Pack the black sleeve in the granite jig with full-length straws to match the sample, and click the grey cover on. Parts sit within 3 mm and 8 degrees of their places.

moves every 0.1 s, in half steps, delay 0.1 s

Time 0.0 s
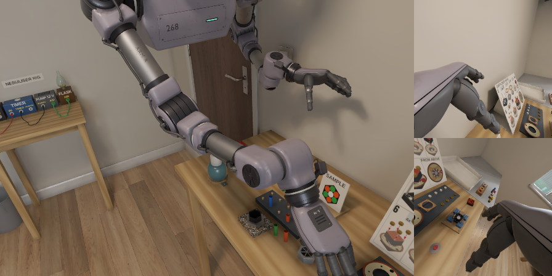C530 R545632349500600500546500411096t515488623i526605624m505606625r484606622l460602603e472581425 L582597464522565427408538506096t515512623i526395624m505394625r484394622l460398603e527560576

hold
B499498503
B495494512
B489488525
B483482538
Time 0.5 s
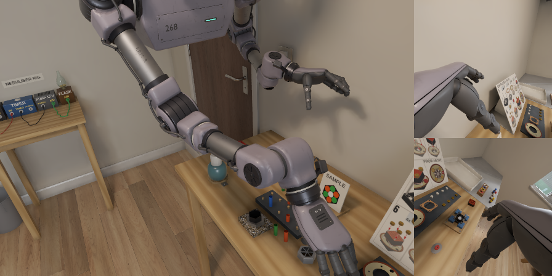C530 R547632352500600500549500413096t515488623i526605624m505606625r484606622l460602603e471580425 L580596468525565428407538502096t515512623i526395624m505394625r484394622l460398603e521560578

B479476549
B476470558
B472465567
B470463573
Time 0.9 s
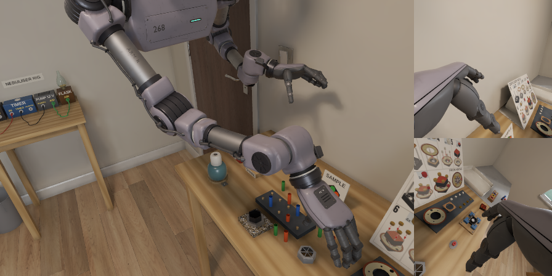C530 R553632368500600500563500422096t515488623i526605624m505606625r484606622l460602603e466580428 L566596488536565433408538487096t515512623i526395624m505394625r484394622l460398603e491560587

B468461578
B468460579
B468460578
B469460578
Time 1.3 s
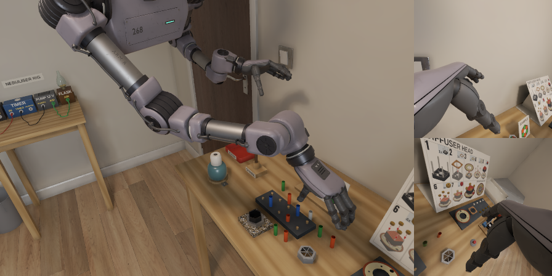C530 R557632392500600500579500439096t515488623i526605624m505606625r484606622l460602603e459580431 L543596512550565443414538467096t515512623i526395624m505394625r484394622l460398603e446560592

B470462574
B473467565
B476472557
B480477547
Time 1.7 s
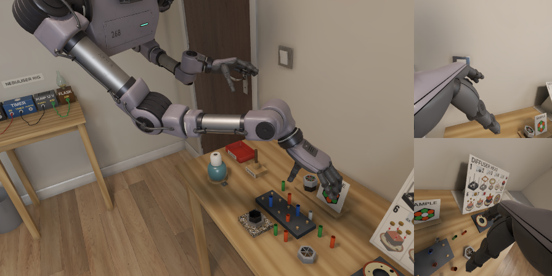C530 R555632413500600500590500456096t515488623i526605624m505606625r484606622l460602603e452580432 L517597528561565454422538450096t515512623i526395624m505394625r484394622l460398603e407560586

B485482536
B490487525
B495494512
B498500507
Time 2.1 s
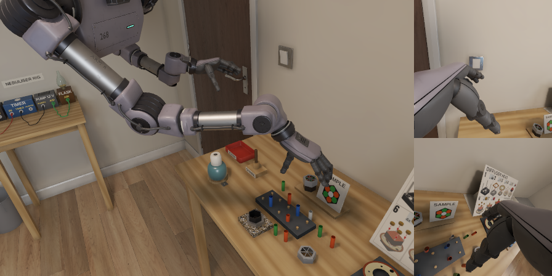C530 R554632421500600500593500463096t515488623i526605624m505606625r484606622l460602603e449581431 L507597532564565459426538444096t515512623i526395624m505394625r484394622l460398603e393560582

B497503513
B494505526
B491506539
B488508551
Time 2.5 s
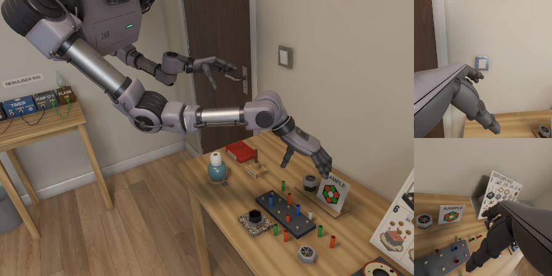C530 R557632434500600500595500470096t515488623i526605624m505606625r484606622l460602603e451581436 L502597541567565464430538439096t515512623i526395624m505394625r484394622l460398603e384560583

B486509560
B484511568
B483511574
B482512578
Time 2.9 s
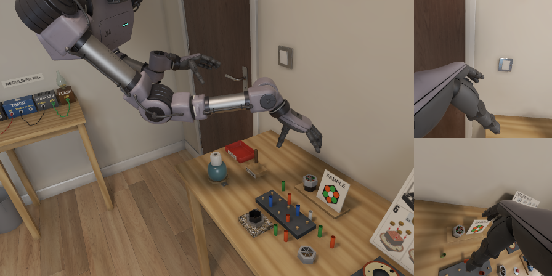C530 R559632470500600500599500489096t515488623i526605624m505606625r484606622l460602603e455580451 L484596564573565477444538427096t515512623i526395624m505394625r484394622l460398603e361560582

B482512578
B482512579
B483511577
B484511571
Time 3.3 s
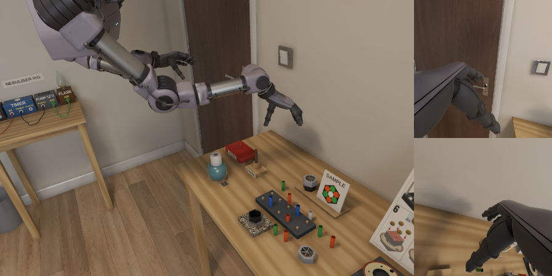C530 R552632511500600500599500512096t515488623i526605624m505606625r484606622l460602603e455580469 L458596586576565494462538416096t515512623i526395624m505394625r484394622l460398603e334560576

B485510563
B487509554
B490507542
B494505531
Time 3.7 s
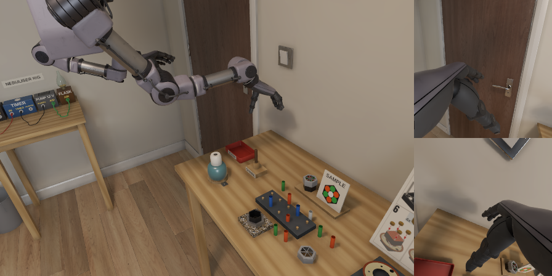C530 R541632539500600500596500528096t515488623i526605624m505606625r484606622l460602603e452580482 L436597598576565507476538411096t515512623i526395624m505394625r484394622l460398603e315560567

B496503519
hold
hold
hold
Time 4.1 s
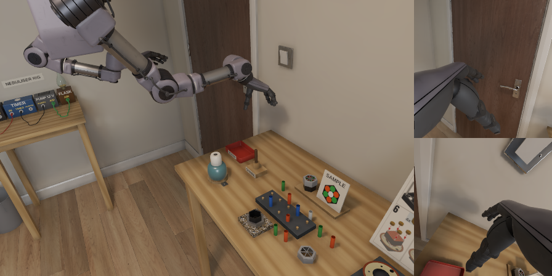C530 R539632544500600500595500531096t515488623i526605624m505606625r484606622l460602603e452581485 L432597600575565510479538410096t515512623i526395624m505394625r484394622l460398603e312560565

hold
hold
E497500
E481497
E454493
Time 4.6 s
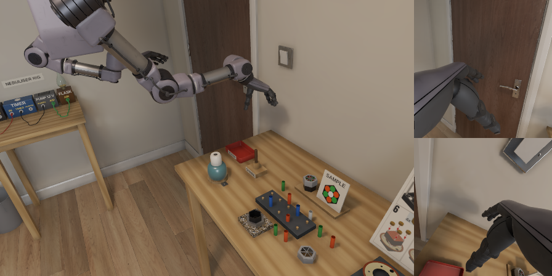C530 R539632544500600500595500531096t515488623i526605624m505606625r484606622l460602603e452581485 L432597600575565510479538410096t515512623i526395624m505394625r484394622l460398603e312560565

E421488
E390484
E365481
E349478
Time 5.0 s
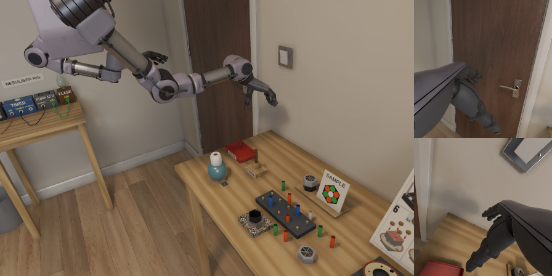C530 R539632544500600500595500531096t515488623i526605624m505606625r484606622l460602603e452581485 L432597600575565510479538410096t515512623i526395624m505394625r484394622l460398603e312560565

E343477
E349478
E364481
E389484
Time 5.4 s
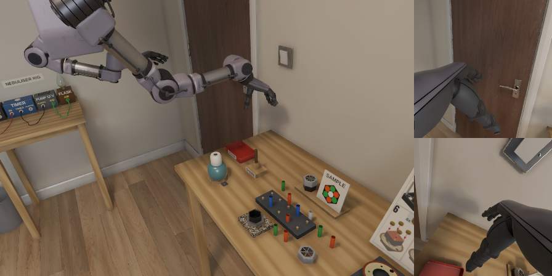C530 R539632544500600500595500531096t515488623i526605624m505606625r484606622l460602603e452581485 L432597600575565510479538410096t515512623i526395624m505394625r484394622l460398603e312560565

E422489
hold
hold
hold
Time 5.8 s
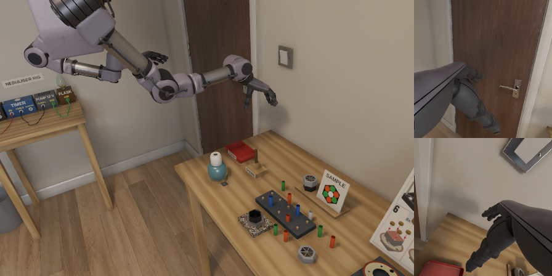C530 R539632544500600500595500531096t515488623i526605624m505606625r484606622l460602603e452581485 L432597600575565510479538410096t515512623i526395624m505394625r484394622l460398603e312560565

hold
hold
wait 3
Rm500487500r500495501
Rm500461491r502472499l503485506
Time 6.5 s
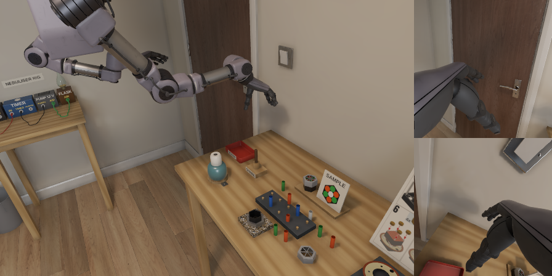C530 R539632544500600500595500531096t515488623i526605624m505603625r484605622l460602603e452581485 L432597600575565510479538410096t515512623i526395624m505394625r484394622l460398603e312560565

Rm500444468r505441477l510454501
Ri500499500m500455454r504443451l512439476
Rm500479461r502469452l508456452
Rr500493470l503483461
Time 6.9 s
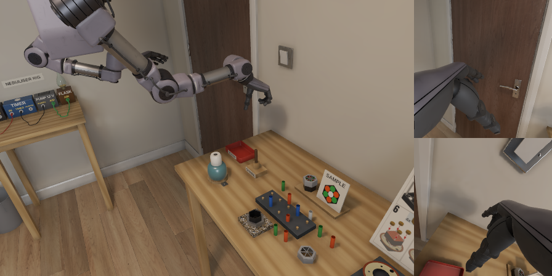C530 R539632544500600500595500531071t515488623i526604625m505544581r489540578l473538581e452581485 L432597600575565510479538410096t515512623i526395624m505394625r484394622l460398603e312560565

Ri500501500m500499494l500499482
Rr500500495l500500495
Rm500500499l500501496
R502500496500502500500
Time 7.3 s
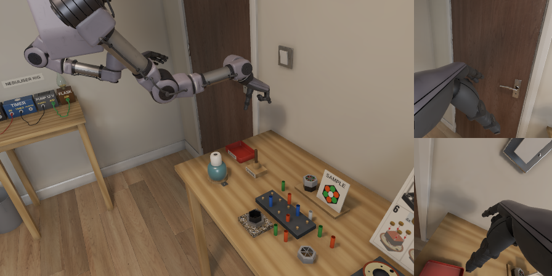C530 R539632544500600500595500531072t515488623i526605624m505544575r489540567l473537561e452581485 L432597600575565510479538410096t515512623i526395624m505394625r484394622l460398603e312560565

R505502494500504497500
R509504486501508494500
R513506481503512493500
R518506474503516490500
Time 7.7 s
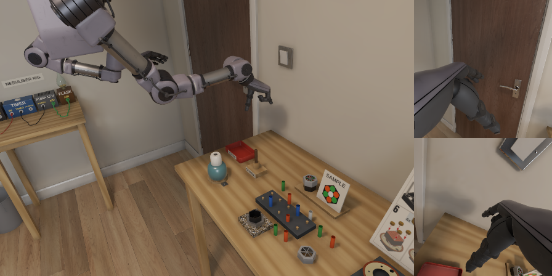C530 R541633541503600501597497525072t515488623i526605625m505544574r489540566l473538560e451581483 L432597600575565510479538410096t515512623i526395624m505394625r484394622l460398603e312560565

R521506468503520488500
R523506461504524485500
R528504453504526482500
R531502450508526480500
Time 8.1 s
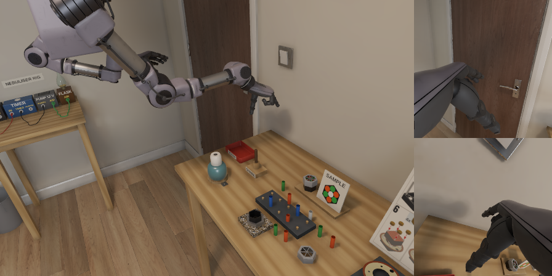C530 R546634533514599502599486509072t515488623i526605625m505544574r489540566l473538560e449584481 L432597600575565510479538410096t515512623i526395624m505394625r484394622l460398603e312560565

R532502445510526476500
R531498440512528472500
R530492436512528469500
R527486436514524468500
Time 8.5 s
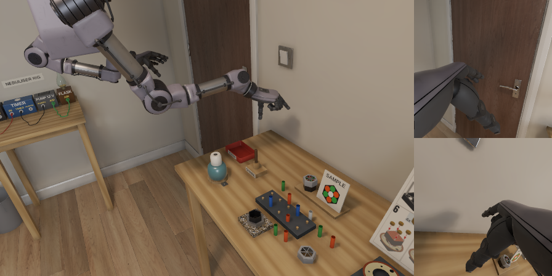C530 R554633521534594506594467488072t515488623i526605625m505544574r489540566l473538560e445587475 L432597600575565509479538410096t515512623i526395624m505394625r484394622l460398603e312560565

R526482437517520465500
R523478434519518461500
R517472438519514461500
R510468439521508460500
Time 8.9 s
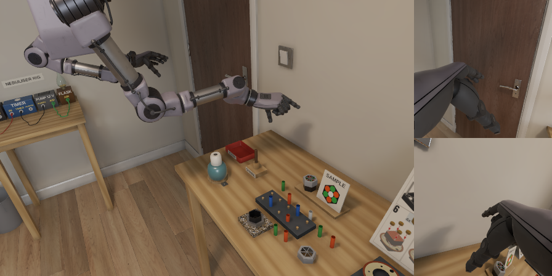C530 R560628508558580512579447471072t515488623i526605625m505544574r489540566l473538560e440591468 L432597600575565509479538410096t515512623i526395624m505394625r484394622l460398603e312560565

R504464445523502461500
R496462451525496462500
R488460457524488465500
R479462461525482470500
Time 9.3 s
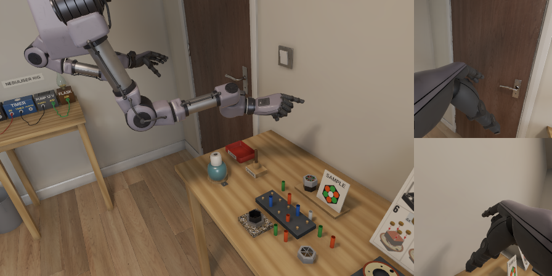C530 R560619498576559526564433463072t515488623i526605625m505544574r489540566l473538560e433594460 L432597600575565509479538410096t515512623i526395624m505394625r484394622l460398603e312560565

R472464468526476474500
R465468476525472480500
R459474481522468486500
R451480484521466495500
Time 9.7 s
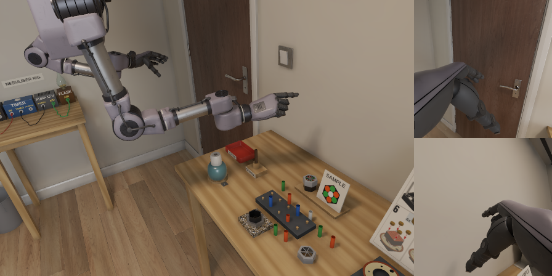C530 R552612493576541550562430464072t515488623i526605625m505544574r489540566l473538560e425596450 L432597600575565509479538410096t515512623i526395624m505394625r484394622l460398603e312560565

R445486486518464504500e459502451
R441492486515464511500e459500453
R437500484514464519500
R437506481512468526500
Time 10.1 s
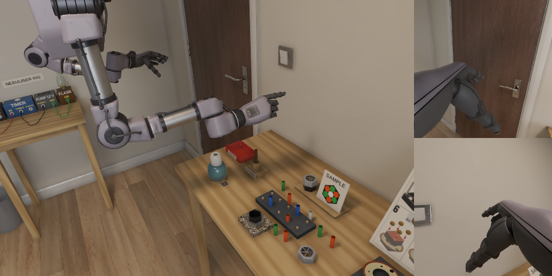C530 R539611491557539572575439474072t515488623i526605625m505544574r489540566l473538560e417596440 L432597600575565509479538410096t515512623i526395624m505394625r484394622l460398603e312560565

R436512477507472534500
R437518474507478540500
R438520469505486544500
R443518462501494546500
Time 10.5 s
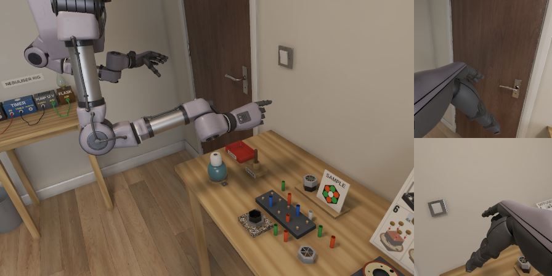C530 R525614485532548582592464485072t515488623i526605625m505544574r489540566l473538560e408594430 L432597600575565509479538410096t515512623i526395624m505394625r484394622l460398603e312560565

R447518457499500546500
R450516452497506544500
R454514450495514544500
R458510446493520542500
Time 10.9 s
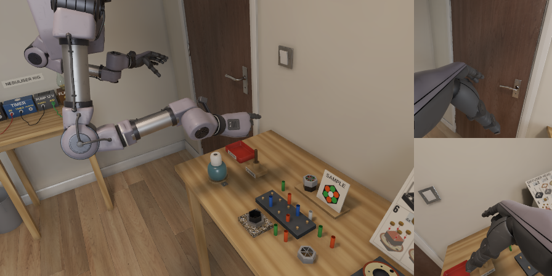C530 R513618475518558579598495482072t515488623i526605625m505544574r489540566l473538560e401590421 L432597599575565509479538410096t515512623i526395624m505394625r484394622l460398603e312560565

R463506445494526536500
R467500445494528532500
R470494442494532529500
R475490442495534524500
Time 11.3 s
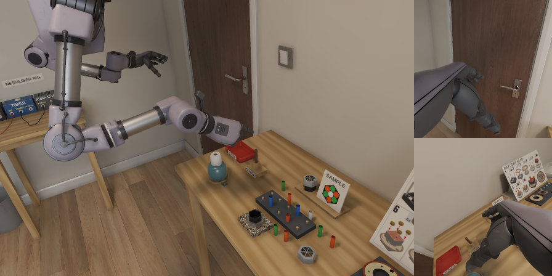C530 R506619463518566573591517462072t515488623i526605625m505544574r489540566l473538560e396586413 L432597600575565509479538410096t515512623i526395624m505394625r484394622l460398603e312560565

R476486443496536518500
R480484448495536514500
R484480450494536509500
R486478453496534505500
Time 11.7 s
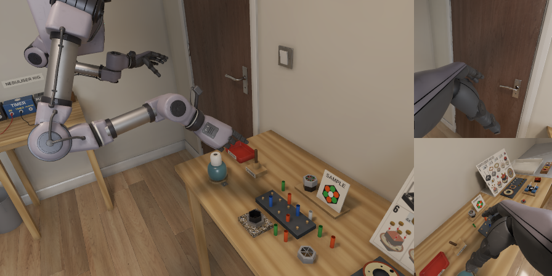C530 R502615451529571564575524439072t515488623i526605625m505544574r489540566l473538560e391581408 L432597600575565509479538410096t515512623i526395624m505394625r484394622l460398603e312560565

R487476458498532504500
R488476459497530502500
R491476464497528500500
R490480470499524498500
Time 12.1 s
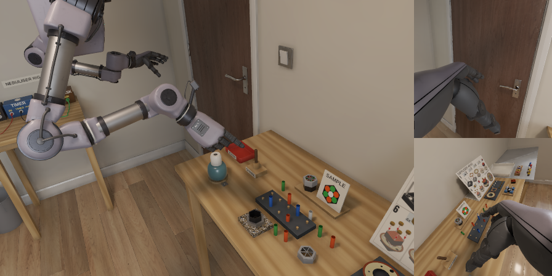C530 R500610442541573555560524423072t515488623i526605625m505544574r489540566l473538560e389578403 L432597600575565509479538410096t515512623i526395624m505394625r484394622l460398603e312560565

R492482476500520497500
R495482479499516496500
R495486484498512497500
R497490490499508498500
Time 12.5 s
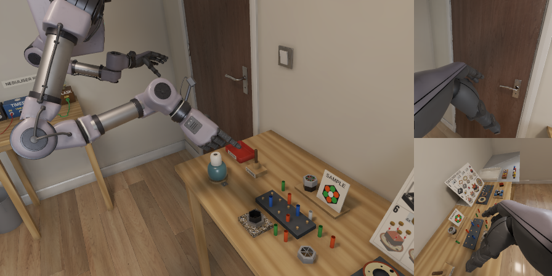C530 R499606437549572549550522416072t515488623i526605625m505544574r489540566l473538560e388576401 L432597600575565509479538410096t515512623i526395624m505394625r484394622l460398603e312560565

R498494494500506500500
hold
hold
hold
R500504500 L500504500
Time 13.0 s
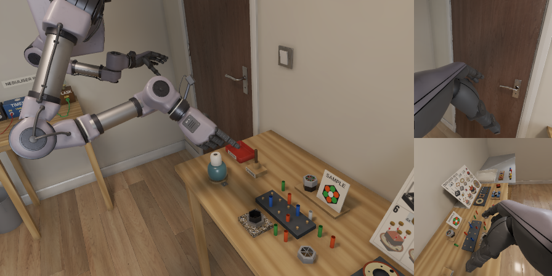C530 R498606436551572547548522415072t515488623i526605625m505544574r489540566l473538560e388576401 L432597600575565510479538410096t515512623i526395624m505394625r484394622l460398603e312560565

R500512500e499512498 L500514500e500512500
R500524500e500524497 L500524500e500526500
R500536500e500536497 L500534500e500538500
R500544500e498542501 L500544500e500542500
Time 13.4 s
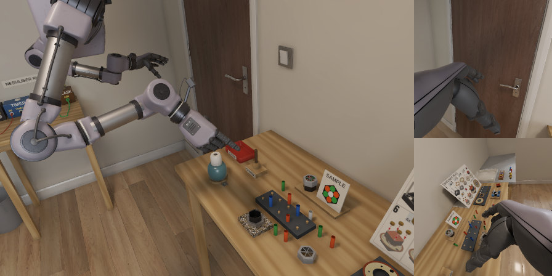C530 R499609436551572547548522415072t515488623i526605625m505544574r489540566l473538560e388580401 L432600600575565510479538410096t515512623i526395624m505394625r484394622l460398603e312565565

R500552500e496546508 L500552500e502544499
R500552500e496544508 L500552500e502544499
R500544500e498542501 L500542500e500542500
R500538500e500540497 L500538500e498540501
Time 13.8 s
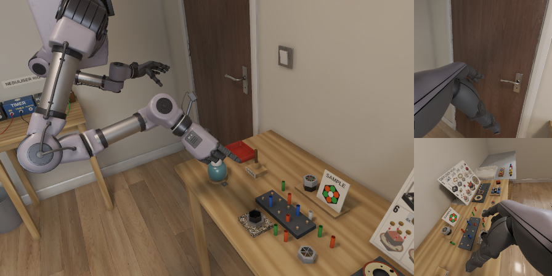C530 R498620436551572547548522415072t515488623i526605625m505544574r489540566l473538560e387590403 L432611600575565510479538410096t515512623i526395624m505394625r484394622l460398603e312574564

R500538500e500540500 L500540500e498540501
R500540500e500540500 L500540500e500540500
R500542500e500540500 L500540500e500540500
R500540500e500542500 L500540500e500540500
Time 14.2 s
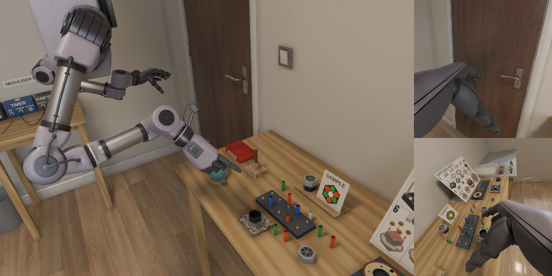C530 R498628436551572547548522415072t515488623i526605625m505544574r489540566l473538560e387598403 L432619600575565510479538410096t515512623i526395624m505394625r484394622l460398603e312583564

R500538500e500540497 L500538500e498540501
R500540500e500542497 L500540500e500542500
R500542500e500542500 L500544500e500542500
R500542500e498542501 L500542500e500542500
